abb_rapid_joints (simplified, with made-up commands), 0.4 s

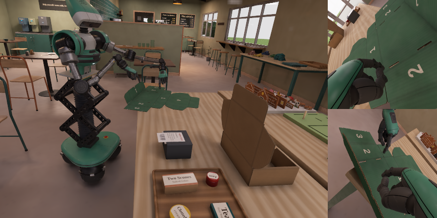R joints 27 17 -38 126 17 -93 15, 422 -7 906, 5 -3 -100, 83 55 3, 0, tips 33 78 94, 28 111 121, 5 40 64, -10 38 58, -22 37 55. L joints 65 36 -56 57 97 -67 -77, 619 205 839, 14 -3 -99, -16 99 -5, 0, tips 33 -78 95, 29 -104 123, 6 -40 64, -10 -37 59, -22 -37 55. Torso joints 254. Base. Camera 933 -1396 1315, -16 91 -39, 98 20 5
T_ROB_R: MoveAbsJ [27.3,16.6,-38.1,126.1,17.3,-92.6,15.1], v10, fine, tool0;
T_ROB_R: g_MoveTo 0.0;
T_ROB_R: Set_thumb [32.6,77.7,94.5];
T_ROB_R: Set_index [28.4,110.5,121.2];
T_ROB_R: Set_middle [5.4,40.0,63.7];
T_ROB_R: Set_ring [-9.8,38.0,58.2];
T_ROB_R: Set_little [-21.6,37.0,54.8];
T_ROB_L: MoveAbsJ [64.8,35.7,-55.6,57.2,97.4,-67.2,-77.0], v10, fine, tool0;
T_ROB_L: g_MoveTo 0.0;
T_ROB_L: Set_thumb [32.6,-78.1,94.7];
T_ROB_L: Set_index [29.0,-104.2,123.2];
T_ROB_L: Set_middle [5.5,-40.5,63.9];
T_ROB_L: Set_ring [-9.7,-37.4,59.1];
T_ROB_L: Set_little [-22.3,-37.2,54.6];
Set_torso [254.5];
Set_base [0.0,0.0,0.0];

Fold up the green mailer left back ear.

T_ROB_R: MoveAbsJ [32.0,19.0,-28.9,105.5,38.5,-73.2,-8.4], v300, fine, tool0;
T_ROB_R: Set_thumb [32.5,77.7,94.4];
T_ROB_R: Set_index [28.4,110.1,121.3];
T_ROB_R: Set_middle [5.4,40.0,63.5];
T_ROB_R: Set_ring [-9.8,38.1,58.2];
T_ROB_R: Set_little [-21.4,37.1,54.7];
T_ROB_L: MoveAbsJ [59.8,39.2,-48.9,51.1,103.7,-54.9,-90.9], v300, fine, tool0;
T_ROB_L: Set_thumb [32.5,-78.0,94.6];
T_ROB_L: Set_index [29.0,-109.7,121.3];
T_ROB_L: Set_middle [5.6,-40.3,64.4];
T_ROB_L: Set_ring [-9.7,-37.5,59.0];
T_ROB_L: Set_little [-22.2,-37.2,54.5];
Set_base [0.1,-0.1,0.0];
